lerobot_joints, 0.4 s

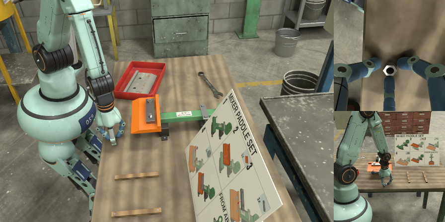R joints 29 18 141 18 14 -44, 247 -150 14, 0 1 -100, 100 -3 0, 29, tips 0 -23 146, 20 11 146, -20 11 146. Torso joints 274. Base. Camera 683 -880 783, -22 75 -62, 97 24 -4
{"j1.pos": 29.4, "j2.pos": 18.0, "j3.pos": 141.3, "j4.pos": 17.7, "j5.pos": 14.5, "j6.pos": -44.5, "grip.pos": 21, "thumb_x.pos": 0.0, "thumb_y.pos": -22.6, "thumb_z.pos": 146.3, "index_x.pos": 19.8, "index_y.pos": 11.3, "index_z.pos": 146.3, "middle_x.pos": -19.8, "middle_y.pos": 11.3, "middle_z.pos": 146.1, "t1.pos": 273.9, "forward.pos": 0.0, "left.pos": 0.0, "turn_left.pos": 0.0}

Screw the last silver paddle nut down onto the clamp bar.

{"j1.pos": 29.3, "j2.pos": 18.1, "j3.pos": 141.3, "j4.pos": 18.0, "j5.pos": 14.2, "j6.pos": -44.7, "grip.pos": 17, "thumb_x.pos": 0.0, "thumb_y.pos": -18.7, "thumb_z.pos": 146.4, "index_x.pos": 15.8, "index_y.pos": 9.3, "index_z.pos": 146.2, "middle_x.pos": -15.9, "middle_y.pos": 9.4, "middle_z.pos": 146.2, "t1.pos": 273.8, "forward.pos": 0.0, "left.pos": 0.0, "turn_left.pos": 0.0}
